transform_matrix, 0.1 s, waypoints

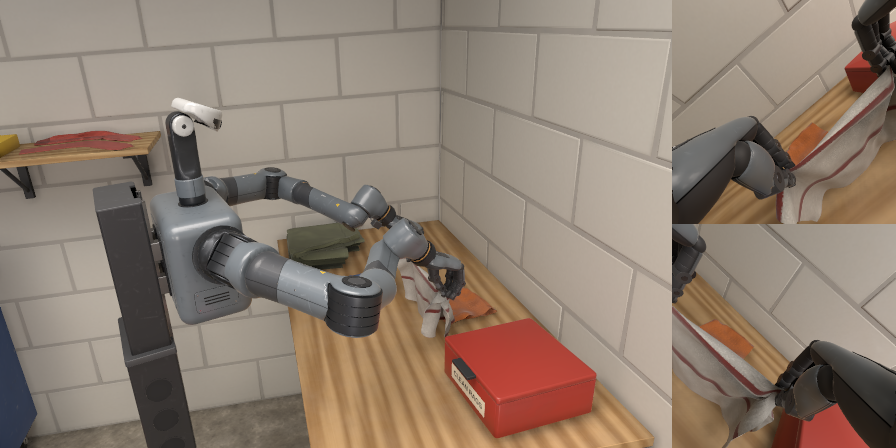R 602 -232 173, 11 -1 -99, 99 -10 11, 0, tips 15 41 123, 24 53 126, 6 45 123, -13 48 120. L 644 -15 172, 10 -5 -99, -93 35 -11, 0, tips 16 -35 124, 24 -49 125, 6 -48 125, -13 -48 121. Base. Camera -120 -1192 844, 38 85 -37, 90 -43 -6
right matrix: 0.097 0.989 0.107 0.602 0.995 -0.097 -0.005 -0.232 0.005 0.107 -0.994 0.173; gripper: 0.000; thumb: 0.015 0.041 0.123; index: 0.024 0.053 0.126; middle: 0.006 0.045 0.123; ring: -0.013 0.048 0.120
left matrix: -0.351 -0.931 0.099 0.644 -0.936 0.348 -0.046 -0.015 0.008 -0.108 -0.994 0.172; gripper: 0.000; thumb: 0.016 -0.035 0.124; index: 0.024 -0.049 0.125; middle: 0.006 -0.048 0.125; ring: -0.013 -0.048 0.121
base: 0.000 0.000 0.000

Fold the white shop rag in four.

right matrix: 0.114 0.989 0.099 0.600 0.993 -0.114 -0.008 -0.234 0.003 0.099 -0.995 0.172; thumb: 0.023 0.078 0.101; index: 0.022 0.027 0.112; middle: 0.006 0.036 0.117; ring: -0.012 0.048 0.120
left matrix: -0.350 -0.932 0.099 0.644 -0.937 0.348 -0.040 -0.012 0.003 -0.107 -0.994 0.171; thumb: 0.023 -0.078 0.101; index: 0.022 -0.025 0.111; middle: 0.006 -0.036 0.117; ring: -0.012 -0.048 0.121
